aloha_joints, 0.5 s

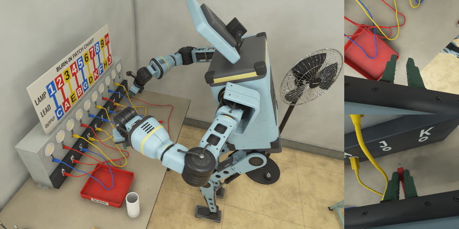R joints 96 15 -86 72 47 -69 63, 665 -72 52, 49 -1 -87, 0 -100 0, 11. L joints 122 83 -92 109 100 -83 -33, 440 430 206, 11 -21 -97, -85 -53 2, 22. Torso joints 424. Base. Camera 106 1056 1016, 18 -72 -67, -96 -28 5
[2.124, 1.453, -1.607, 1.899, 1.754, -1.449, -0.568, 0.20, 1.684, 0.264, -1.498, 1.250, 0.824, -1.206, 1.103, 0.10, 0.424, 0.000, 0.000, 0.000]

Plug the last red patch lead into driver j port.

[2.124, 1.454, -1.606, 1.899, 1.754, -1.449, -0.569, 0.20, 1.684, 0.190, -1.492, 1.184, 0.815, -1.213, 1.105, 0.00, 0.424, 0.000, 0.000, 0.000]
